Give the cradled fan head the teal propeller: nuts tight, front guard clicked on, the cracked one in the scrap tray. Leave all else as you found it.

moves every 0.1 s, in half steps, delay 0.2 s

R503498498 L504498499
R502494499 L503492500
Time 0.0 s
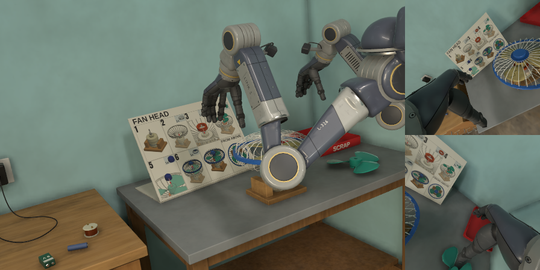C515 R582569604500600500452500588096t515488623i521606624m504606625r487607622l472604602e632579553 L507562516500600500547500412096t515512623i521394624m504394625r487393622l472396602e530577459

R503480500e500480500 L502480499e498482501
R504462499e500464500 L503464498e500466500
R503450498e498454501 L503450498e498454501
R503450498e497454502 L504448499e497452502
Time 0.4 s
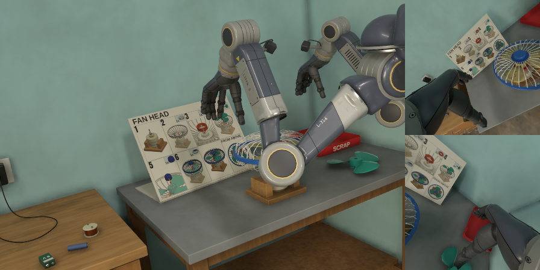C515 R582565604500600500452500588096t515488623i521606624m504606625r487607622l472604602e631575554 L507557516500600500547500412096t515512623i521394624m504394625r487393622l472396602e530573459

R503454500e498456501 L503452500e497456502
R503460500e500460500 L503460500e500460500
R502470499e503468498 L502470499e506470498
R503486498e505484496 L503486498e509486498
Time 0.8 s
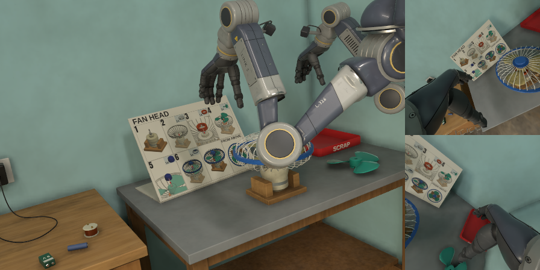C515 R582555604500600500452500588096t515488623i521606624m504606625r487607622l472604602e631567554 L507548516500600500547500412096t515512623i521394624m504394625r487393622l472396602e529565459

hold
hold
hold
hold
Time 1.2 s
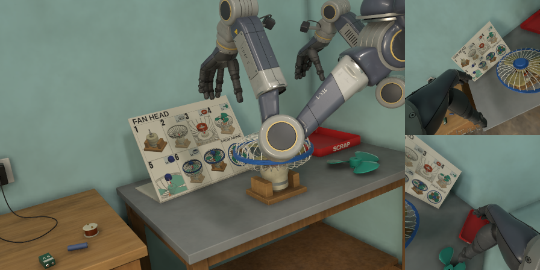C515 R582553604500600500452500588096t515488623i521606624m504606625r487607622l472604602e632563553 L507546516500600500547500412096t515512623i521394624m504394625r487393622l472396602e531561459

R522506506 L518504511500502500500e501500494
R545514514 L536512525500506500500e502498486
R568526522 L554518540501510502500e502496479
R585532527 L566524553501512502500e499490476
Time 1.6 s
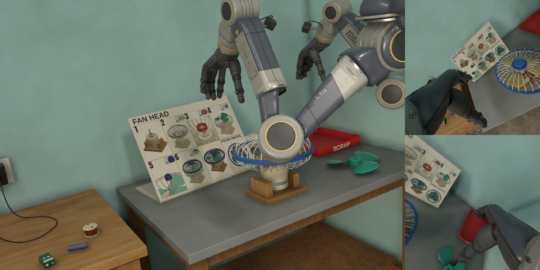C515 R585554605501600500452500588096t515488623i521606624m504606625r487607622l472604602e632564553 L510547518500600500546500411096t515512623i521394624m504394625r487393622l472396602e531561458

R593536531 L573530558500512500500e495482479
R594536533 L576532558500512500500e490476487
R594536530 L576532558500514500500e490490510
R594536530 L576532558502514499500e493506535
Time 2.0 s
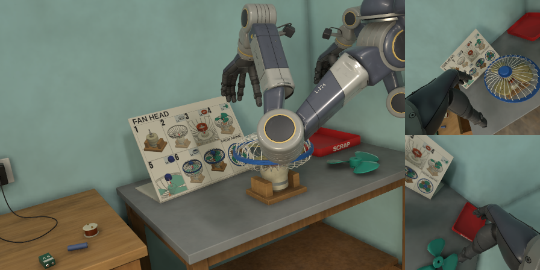C515 R606562612500600500452500588096t515488623i521606624m504606625r487607622l472604602e644574555 L526554531500600499537499407096t515512623i521394624m504394625r487393622l472396602e529557453

R590536531 L577532560502514499500e496512548
R583532528 L577532560503514500500
R564524520 L577532560501514502500
R544514512 L576530558500512500500
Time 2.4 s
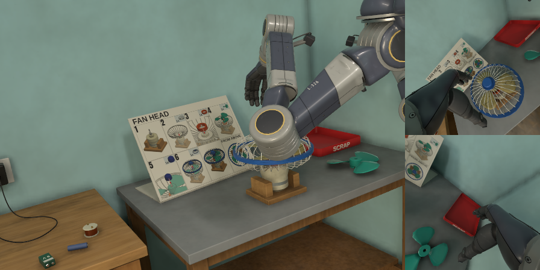C515 R623569618500600500452500588096t515488623i521606624m504606625r487607622l472604602e651579555 L540561543500600499528499404096t515512623i521394624m504394625r487393622l472396602e528558459

R522506506 L570530555500512500500
L564528550502512499500e504504552
L550520538502508499500e501500539
L532512523501506502500
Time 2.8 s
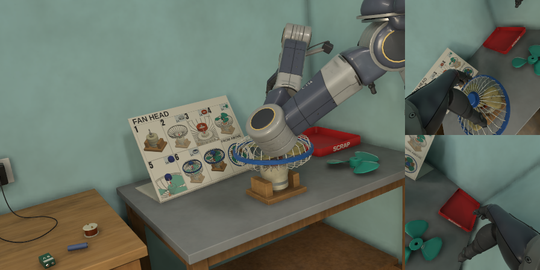C515 R631573621500600500452500588096t515488623i521606624m504606625r487607622l472604602e656582555 L557569557500600499518499402096t515512623i521394624m504394625r487393622l472396602e529560476

L517504510
L507500502
L502500499502500499500
hold
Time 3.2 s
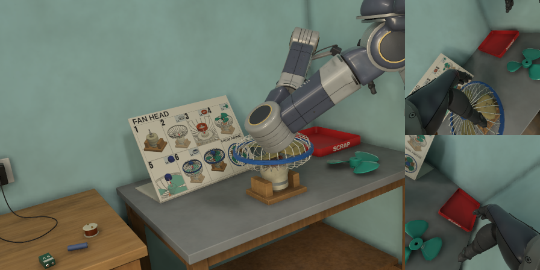C515 R631572621500600500452500588096t515488623i521606624m504606625r487607622l472604602e656582555 L562570561499600500515500401096t515512623i521394624m504394625r487393622l472396602e529560480

hold
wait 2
L503496498
R503498498
hold
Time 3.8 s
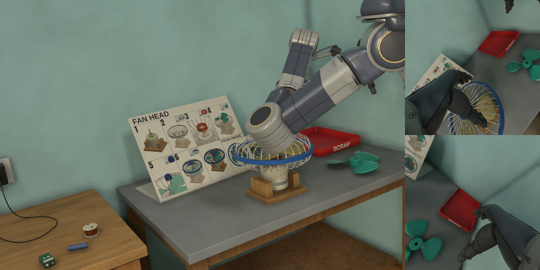C515 R630572621500600500452500588096t515488623i521606624m504606625r487607622l472604602e656582555 L562570561500600500515500401096t515512623i521394624m504394625r487393622l472396602e529560479

hold
B500501500
B503509500
B508522500
B514536499
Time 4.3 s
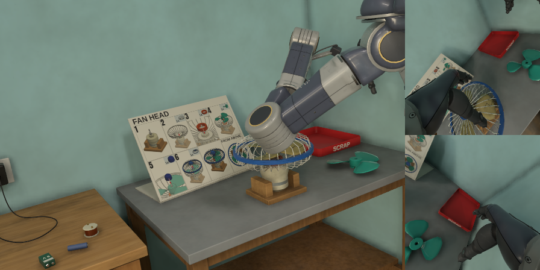C515 R631572621500600500452500588096t515488623i521606624m504606625r487607622l472604602e656582555 L562570561500600500515500401096t515512623i521394624m504394625r487393622l472396602e529560479

B517545499
B518549499
L499500496 B516546500
R510498497501500502500 B513536500
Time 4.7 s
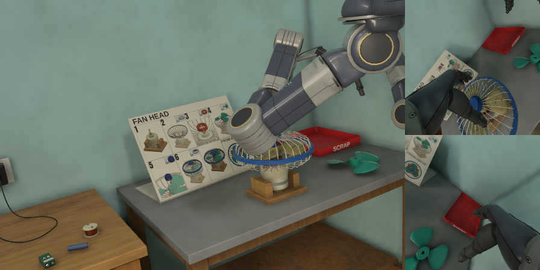C515 R616572619500600500453500588096t515488623i521606624m504606625r487607622l472604602e641582553 L547570559500600500515500401096t515512623i521394624m504394625r487393622l472396602e514560477

B508522499
hold
hold
hold
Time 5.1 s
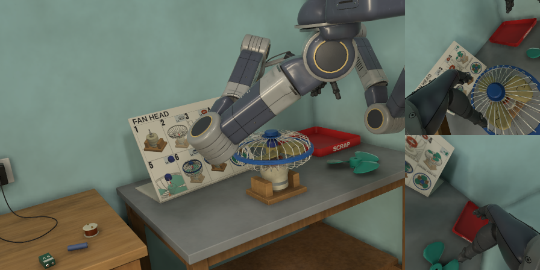C515 R598572616501600500452500588096t515488623i521606624m504606625r487607622l472604602e624582550 L529571556501600500515500401096t515512623i521394624m504394625r487393622l472396602e497560475

hold
R490498497
hold
hold
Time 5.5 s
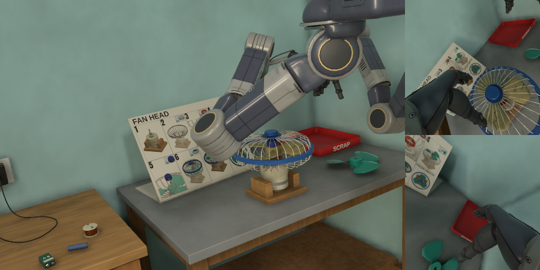C515 R601572616500600500453500588096t515488623i521606624m504606625r487607622l472604602e625582550 L531570557499600500514500401096t515512623i521394624m504394625r487393622l472396602e497560475

hold
L504498499
E488500
E461501
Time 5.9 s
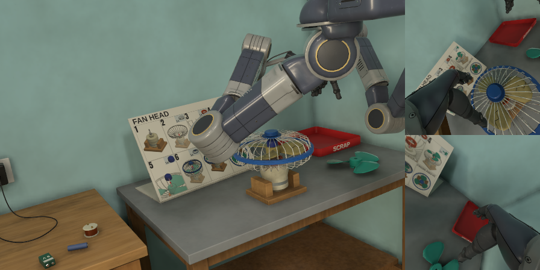C515 R599572616500600500453500588096t515488623i521606624m504606625r487607622l472604602e624582550 L530570556500600500515500401096t515512623i521394624m504394625r487393622l472396602e497560475

E429503
E407504
E403504
E420503
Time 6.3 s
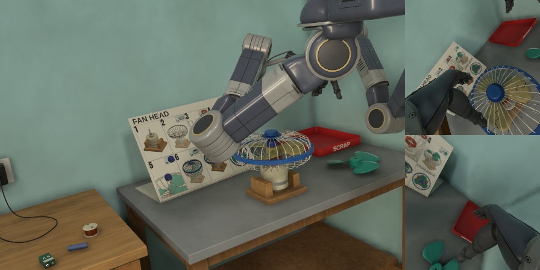C515 R599572616500600500453500588096t515488623i521606624m504606625r487607622l472604602e624582550 L530570556500600500515500401096t515512623i521394624m504394625r487393622l472396602e497560475

hold
hold
hold
hold
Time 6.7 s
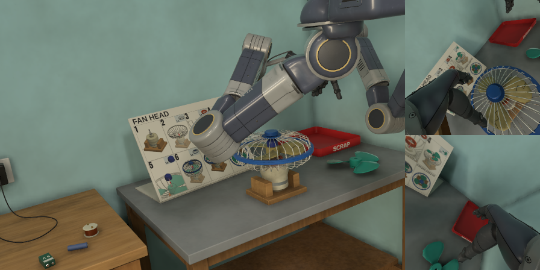C515 R599572616500600500453500588096t515488623i521606624m504606625r487607622l472604602e624582550 L530570556500600500515500401096t515512623i521394624m504394625r487393622l472396602e497560475

hold
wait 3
Lr500504501
Li501500500m501500500r500524499l501512505
Li502500500m502500500r501557481l505543504
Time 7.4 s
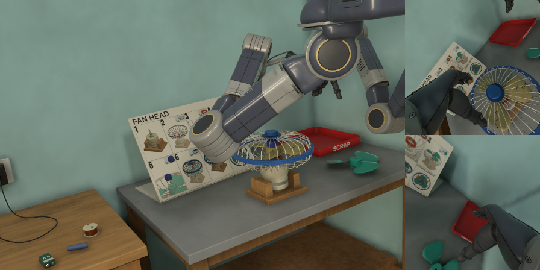C515 R599572616500600500453500588096t515488623i521606624m504606625r487607622l472604602e624582550 L530570556500600500515500401096t515512623i521394624m504394625r487393622l472396602e497560475

Li502500500r502558455l507562480
Lr502536452l505548456
Ll502520459
Lr501501490l500502478
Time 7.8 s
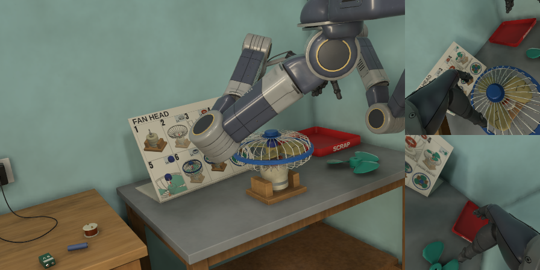C515 R599572616500600500453500588096t515488623i521606624m504606625r487607622l472604602e624582550 L530570556500600500515500401096t515512623i523395624m506394625r489457589l478453595e497560475

Ll501500495
Lr500500498l501500498
Ri499500500m500490500r500497501 Lr500500495l500499497
Ri497500500m500466493r500476499l501488505 Lr500500498l500500498
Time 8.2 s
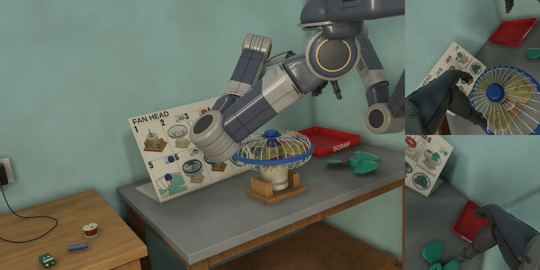C515 R599572616500600500453500588096t515488623i521606624m504606625r487607622l472604602e624582550 L530570556500600500515500401096t515512623i523394624m506394625r490460571l479462563e497560475

Ri495500500m501446471r501442481l505457504 Lr500500498l500500499
Ri495500500m502452457r502441455l507438480 Lr500499499l500500499
Rm501475463r503464451l505452456 Ll500499499
Rl503480459 Lr500500499
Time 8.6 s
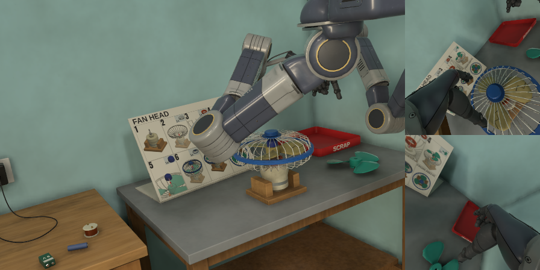C515 R599572616500600500453500588075t515488623i516605624m505551597r489549601l476558604e624582550 L530570556500600500515500401096t515512623i523394624m506394625r490460567l479462560e497560475

Rm501498493
Rm501500495r500500497l500501492
Rr500500498
Rr500500498
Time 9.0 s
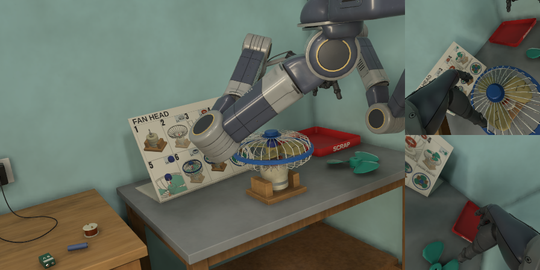C515 R599572616500600500453500588072t515488623i515605624m506543577r490539570l479538562e624582550 L530570556500600500515500401096t515512623i523394624m506394625r490460566l478461559e497560475

Rr500500498
hold
Rr500500499
Rr500501499
hold
Rr500501499
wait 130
L521506502t500493501i500511501m500508500
L537514505t500488501i500515501m500512500
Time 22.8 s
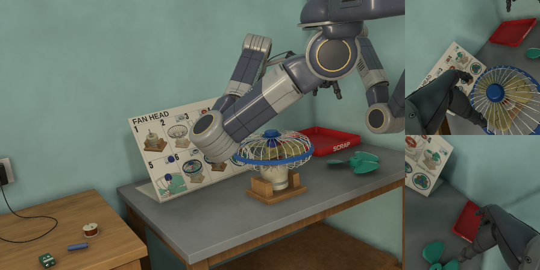C515 R599572616500600500453500588072t515488623i515605624m507544575r490540566l478539560e624582550 L530570556500600500515500401096t515512623i523394624m506394625r490460566l478461559e497560475

L543524507t500488501i501513500m500512500
L541532507t500488500i501511500m500512500
L529534504t500488500i500505500m500512500
L517532501t500494500i500505500m500505500
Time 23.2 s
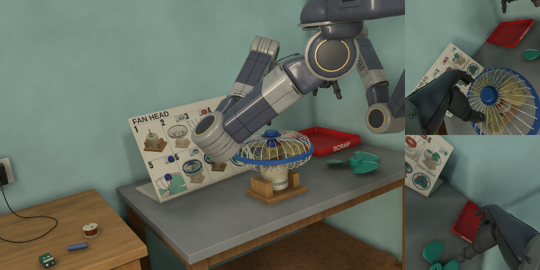C515 R599572616500600500453500588072t515488623i515605624m507544575r490540566l478539560e624582550 L536574558500600500515500401079t515501624i523409625m506405625r490460566l478461559e499562478

L507530499t500495500i500503500m500505500
L503528499t500495500i500503500
L501516498t501483499i499508500m500509499r500500498l501500498e502504490
L501504498t500496500i500503500m500502500r500500499l501500500
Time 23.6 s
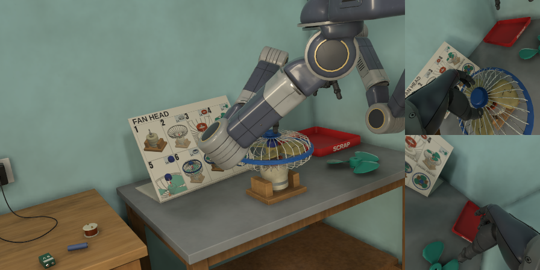C515 R599572616500600500453500588072t515488623i515605624m507544575r490540566l478539560e624582550 L540581558500600500515500401060t515491624i524416625m506415625r490460566l478461559e502567477

Lt500504500i500499500m501499500r500500501l500500501
Lr500500501
Lm500498500
Li500499500
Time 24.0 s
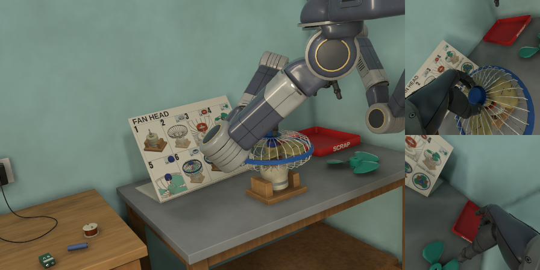C515 R599572616500600500453500588072t515488623i515605624m507544575r490540566l478539560e624582550 L540583558500600500515500401049t515484624i524420625m506420625r490460566l479461559e502567476

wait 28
Lt500495500i500505500m500505500
hold
Lt500495500i500505500m500505500
Lt500496500i500505500m500505500
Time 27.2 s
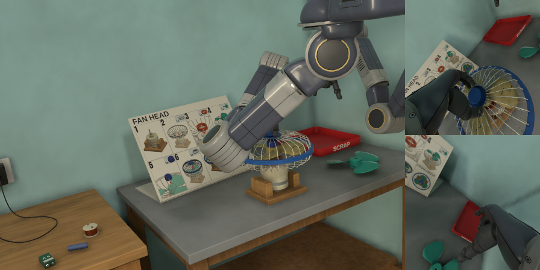C515 R599572616500600500453500588072t515488623i515605624m507544575r490540566l478539560e624582550 L540583558500600500515500401051t515486624i524421625m506420625r490460566l478461560e502567476

Lt500496500i500505500m500505500
Lt500496500i500505500m500505500
Lt500496500i500505500m500502500
Lt500496500i500500499m500499500
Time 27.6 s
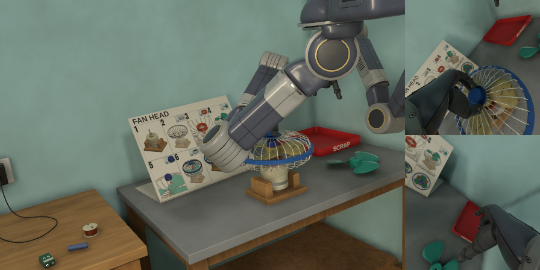C515 R599572616500600500453500588072t515488623i515605624m507544575r490540566l478539560e624582550 L540583558500600500515500401040t515481624i524426626m506426625r490460566l478461560e502567476

Lt500495499i500503499m500503499
Lt501477494i499512497m500512496r500499498l501500498
Lt504462486i498521495m499521493r500500497
Lt505457481i497525493m499523491r500500497l501500497
Lr500500497
Lt504456480i497525492m500523491r500500497l500500498
